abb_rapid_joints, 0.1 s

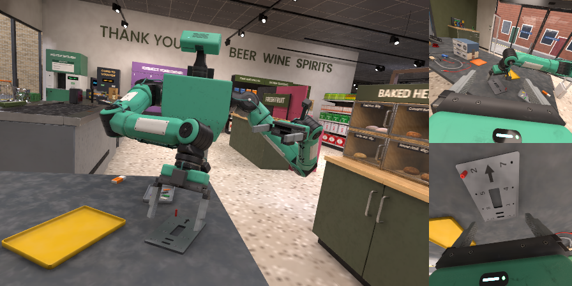R joints 75 2 -74 57 -133 86 -109, 784 3 52, 37 -14 -92, 34 94 0, 110. L joints 21 47 -4 118 -85 46 -26, 599 250 255, 61 -79 -9, -79 -61 5, 110. Torso joints 564. Camera 1326 49 343, -98 5 -18, 3 99 11
T_ROB_R: MoveAbsJ [75.2,2.4,-74.2,56.6,-132.8,86.5,-108.8], vmax, fine, tool0;
T_ROB_R: g_MoveTo 110.0;
T_ROB_L: MoveAbsJ [20.7,47.4,-4.2,117.7,-85.0,45.5,-26.5], vmax, fine, tool0;
T_ROB_L: g_MoveTo 110.0;
Set_torso [564.3];

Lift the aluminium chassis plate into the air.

T_ROB_R: MoveAbsJ [74.9,2.3,-74.4,55.7,-132.9,85.6,-109.2], vmax, fine, tool0;
